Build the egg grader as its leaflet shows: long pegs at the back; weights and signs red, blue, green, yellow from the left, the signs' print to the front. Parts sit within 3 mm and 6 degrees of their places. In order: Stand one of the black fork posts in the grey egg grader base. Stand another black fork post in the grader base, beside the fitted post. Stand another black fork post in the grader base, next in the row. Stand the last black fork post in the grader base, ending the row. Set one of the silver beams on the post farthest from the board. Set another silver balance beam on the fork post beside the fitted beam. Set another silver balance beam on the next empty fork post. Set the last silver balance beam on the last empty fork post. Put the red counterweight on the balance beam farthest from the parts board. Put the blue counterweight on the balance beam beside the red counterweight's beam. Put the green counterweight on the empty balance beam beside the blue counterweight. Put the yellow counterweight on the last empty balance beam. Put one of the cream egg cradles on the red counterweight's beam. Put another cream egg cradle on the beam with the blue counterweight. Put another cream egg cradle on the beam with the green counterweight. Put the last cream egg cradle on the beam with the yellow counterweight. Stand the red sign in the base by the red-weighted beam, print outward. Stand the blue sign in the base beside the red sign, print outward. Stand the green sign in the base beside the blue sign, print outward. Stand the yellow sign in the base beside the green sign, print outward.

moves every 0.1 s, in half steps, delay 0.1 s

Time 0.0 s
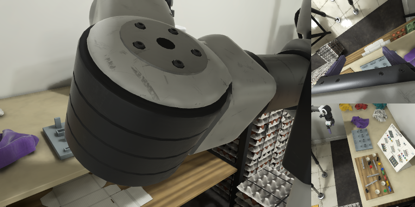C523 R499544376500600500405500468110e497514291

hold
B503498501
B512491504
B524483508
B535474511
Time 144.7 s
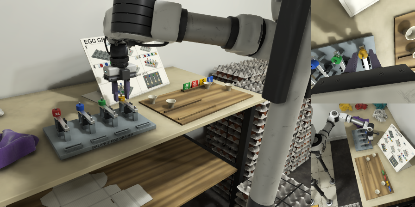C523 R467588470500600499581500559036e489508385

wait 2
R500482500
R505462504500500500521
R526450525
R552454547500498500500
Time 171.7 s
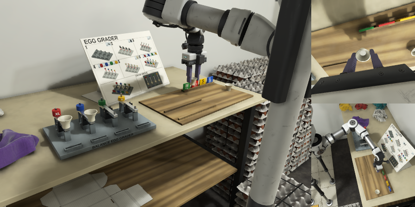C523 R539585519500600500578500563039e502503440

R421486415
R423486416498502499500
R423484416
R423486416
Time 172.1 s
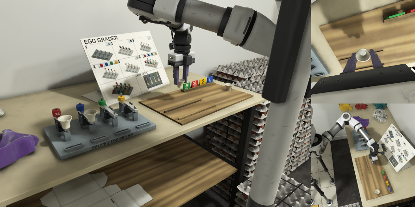C523 R523582501500600501579500562039e494499419

R422486418
R422486418500502500500
R423486416
R423486416
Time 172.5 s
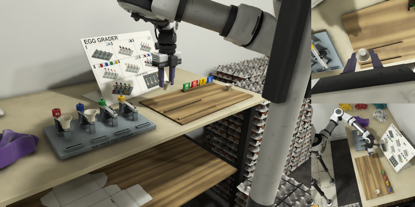C523 R508579484500600500579499561039e491496399

R423484416
R423484416497502501500
R421486415
R423486416
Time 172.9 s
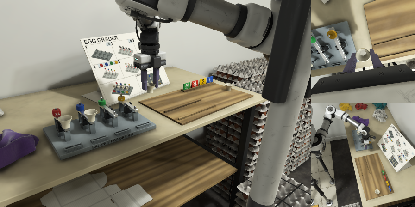C523 R492575467500600500580500560039e493494380

R422486418500500500500
R427490422
R433494429500502500500
R442502438
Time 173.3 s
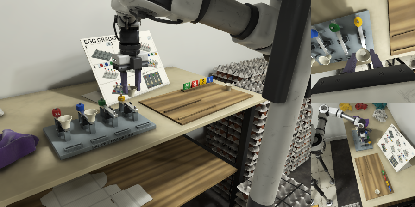C523 R477573450500600500580500560039e497494365

R451510448
R466522463
R479530478
R490528489
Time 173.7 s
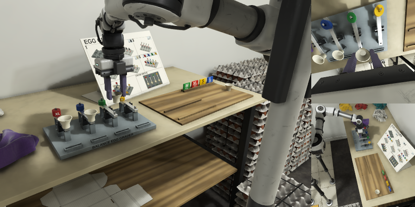C523 R467574440501600500581500559039e499496358

R495520496
hold
R502504501
hold
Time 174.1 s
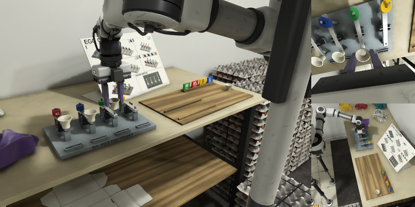C523 R465579438500600500581500559039e499498358

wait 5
R500502500
R500506500
R500508500
R500508500
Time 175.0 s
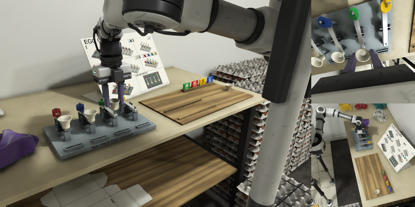C523 R465579438500600500581500559039e498498358

R500508500
R500510500
R500510500
R500510500
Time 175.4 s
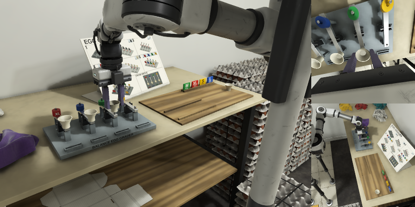C523 R465581438500600500581500559039e498499358

R500508500e498510499
R500508500e498510499
R498508499e499508497
hold
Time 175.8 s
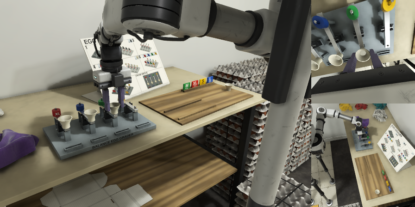C523 R465583438500600500581500559039e498501358

hold
hold
R500500500500500500512
hold
hold
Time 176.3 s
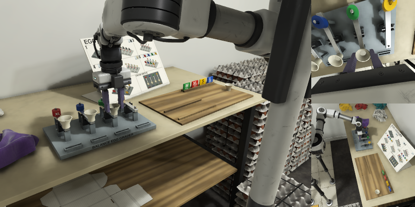C523 R465584438500600500581500559039e498501358

hold
hold
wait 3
R500480500
R505458502500500500506
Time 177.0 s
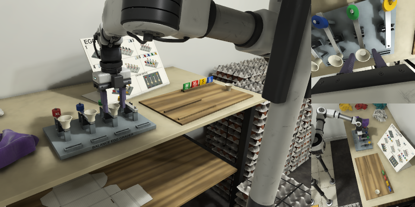C523 R465584438500600500581500559051e498501358

R527446523
R555452544
R577470564500500500500
R587488571
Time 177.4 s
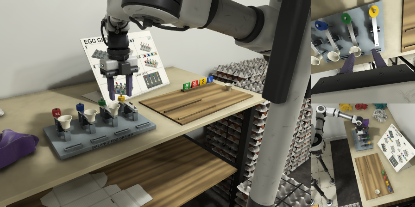C523 R472574444500600500581500559057e499496359

R592500575500498500500
R592504575
R592506575
R590506574e481506574
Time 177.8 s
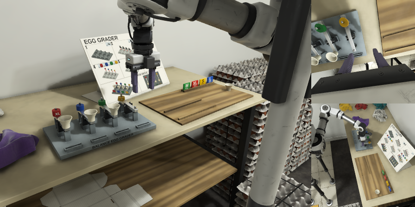C523 R491574459500600500580501560057e496492370

R590506574501498498500e476532575
R590506574e478536580
R592506575e487520590
R592506575e495506601
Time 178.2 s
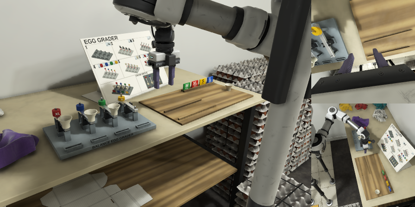C523 R509575474500600500579500561057e491496386

R592506573500498500500
R590506574
R590506574
R590506574
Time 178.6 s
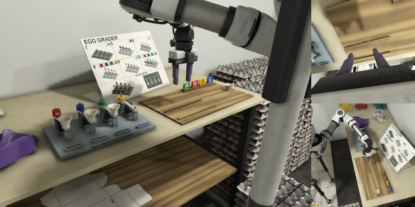C523 R528576490500600500579500561057e492497407

R590506574500498500500
R590506574
R592506575
R592504575
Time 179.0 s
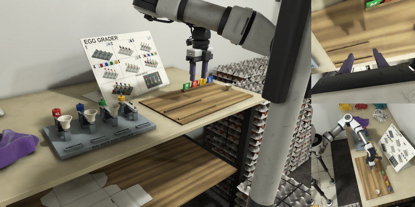C523 R546577505500600499578501562057e497498429

R590504574502498501500
R590506574
R590506574
R590506574
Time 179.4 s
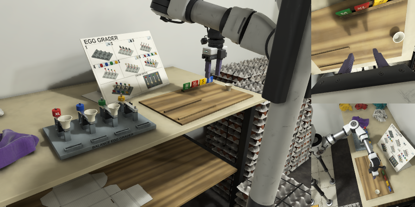C523 R564579520499600500578501563057e509500449

R583508569501498498500
R577512564
R565516555
R556522546
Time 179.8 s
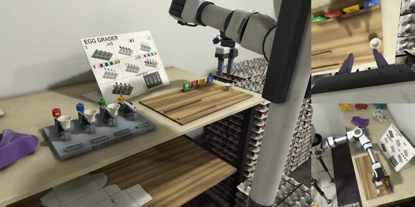C523 R581580534500600499577500564057e523504464

R538528532
R523534521
R509530508
R503522503
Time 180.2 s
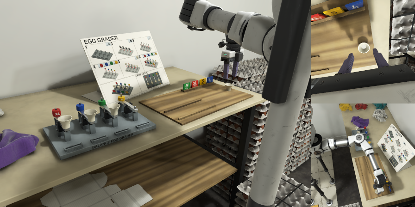C523 R588586540500600500577500563057e532509471

hold
R500504500
hold
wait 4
R500512500
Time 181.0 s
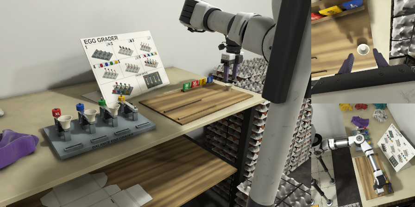C523 R588588540500600500577500564057e532511472

R500526500
R500538500
R500540500
R503534499
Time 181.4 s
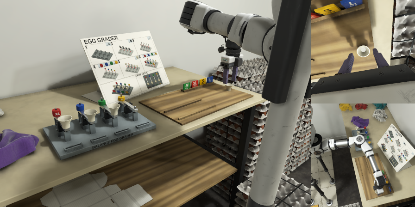C523 R588593540500600500577500564057e533513472

R503526499
R500514500
hold
hold
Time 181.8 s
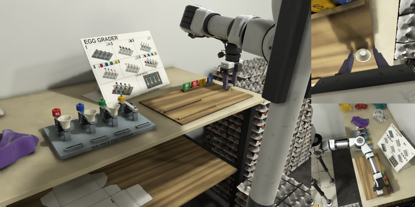C523 R589598540500600500577500563057e533516473

R500500500500500500476
hold
hold
hold
hold
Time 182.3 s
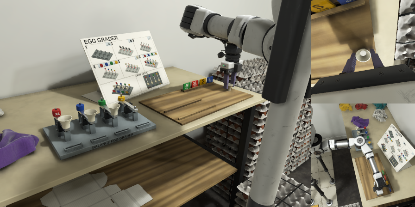C523 R589598540500600500577500563038e533516473

hold
hold
R500500500500500500495
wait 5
R497480497
R491460492
R465448471
R437452449
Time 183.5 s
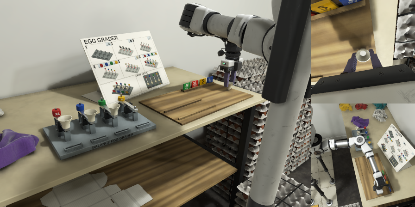C523 R588595539500600500577500563037e532513472

R418462433e418470433
R412474427498502499500
R411482424
R409484423
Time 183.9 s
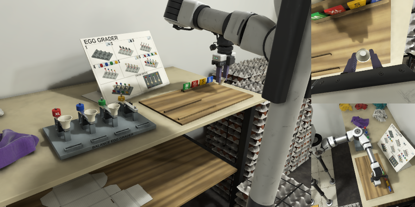C523 R573587527500600501578499563037e517507460

R409484423499502502500
R409484423
R409484423
R409484423
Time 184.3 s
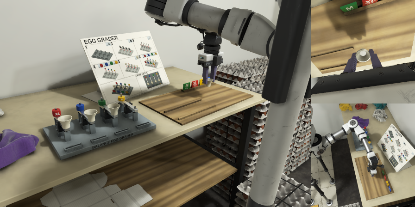C523 R555583512500600501578500562037e503502441

R409486423498502499500
R408486425
R408484425
R410484426500502500500
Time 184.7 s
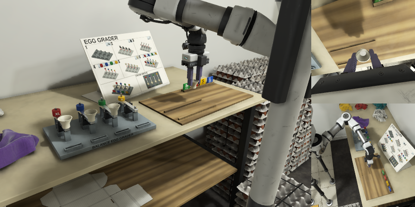C523 R537580496500600500579500561037e494498420

R411484424
R409486423
R408484425
R410484426497502501500e504500401
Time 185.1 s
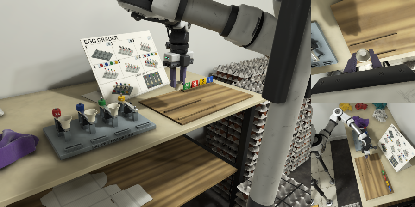C523 R518577481500600500580500561037e491495397

R410484426
R410486426499502502500
R413488429
R418492433500502500500
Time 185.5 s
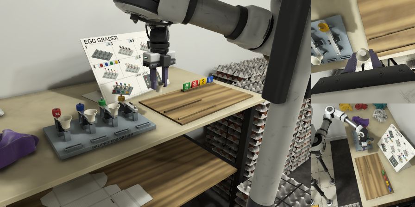C523 R500574465500600500580500560037e493495378

R430500441
R441508450
R459520464
R473530477
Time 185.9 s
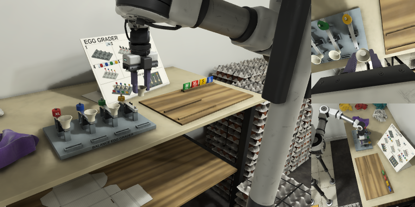C523 R485574453500600500581500559037e496496365

R487530490
R495522498
hold
hold
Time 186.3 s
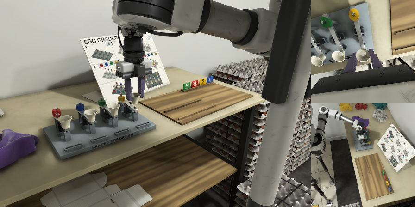C523 R481579450500600500581500559037e496499364

R500500500
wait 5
R500502500
R500506500
R500508500
R500508500
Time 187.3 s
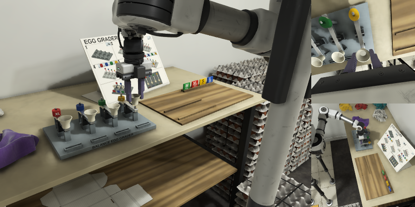C523 R481580450500600500581500559037e496500364

R500510500
R500510500
R500510500
R500508500
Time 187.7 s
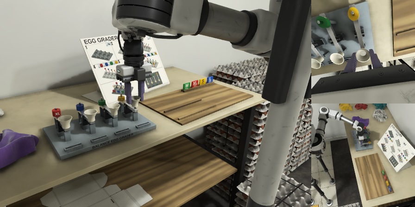C523 R481582450500600499581500559037e495501364

R500510500
R500510500
R500508500
hold
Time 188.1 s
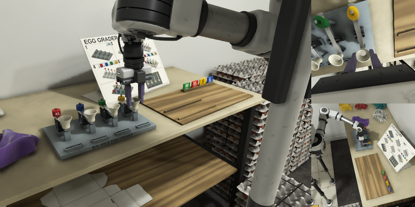C523 R481584450500600499581500559037e495501364

hold
hold
R500500500500500500514
hold
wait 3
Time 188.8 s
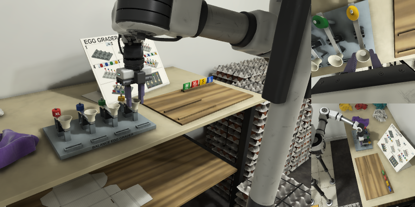C523 R481584450500600500581500559041e495502364

hold
hold
hold
R500480500
R503458503500502500470
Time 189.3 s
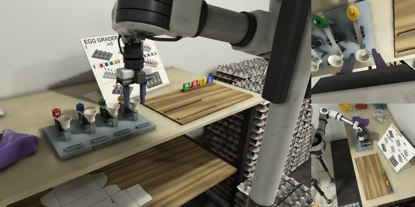C523 R481584450500600500581500559051e495502364

R516448522500506500500
R533454545500514500500
R543472562500524500500
R545488566500534500500
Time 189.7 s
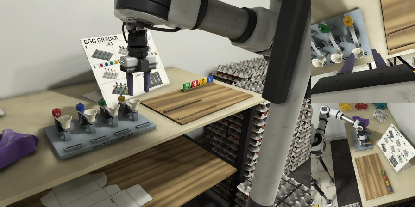C523 R486574456500600500585500553044e495497367

R550500574500540500500
R556504581500542500500
R561506586500540500500
R562506588500540500500
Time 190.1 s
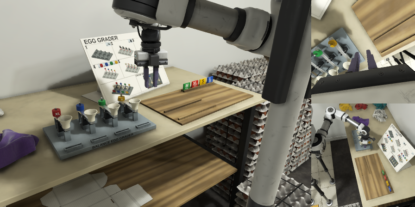C523 R496574471500600499596501528021e492498381

R562506588502540501500
R562508588502540501500
R560508587500540500500
R562506588500540500500
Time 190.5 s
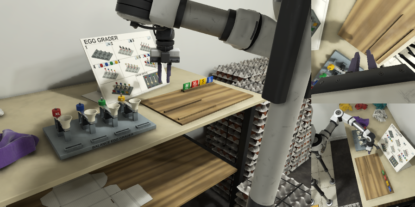C523 R509576489499600500600501500021e490500400

R562506588501540498500
R562506588503540499500
R560508587502540501500
R562508588502542501500
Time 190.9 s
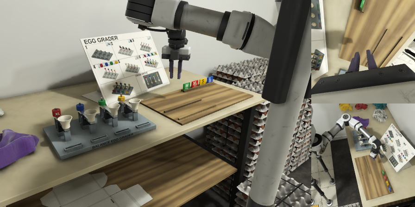C523 R521577507500600500596500472021e493504420

R562508588500540500500
R560506587500540500500
R561508586502540501500
R558508582502540501500
